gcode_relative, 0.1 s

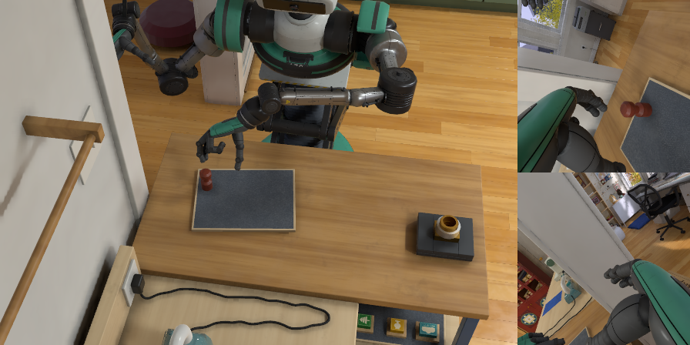R 444 -389 266, 60 76 -25, 79 -61 3, 96, tips 15 -12 123, 21 106 124, 4 106 125, -13 107 122, -28 104 102. L 591 -116 132, 50 -6 -87, 12 99 0, 77, tips 15 -1 125, 24 -92 125, 6 -93 125, -10 -40 66, -21 -39 60. Base. Camera 1692 277 1434, -63 -17 -76, -23 97 -3

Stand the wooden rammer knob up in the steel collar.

T2 G91 G1 X0.0 Y-10.8 Z-3.6 A0.0 B0.0 C0.0 S77.3
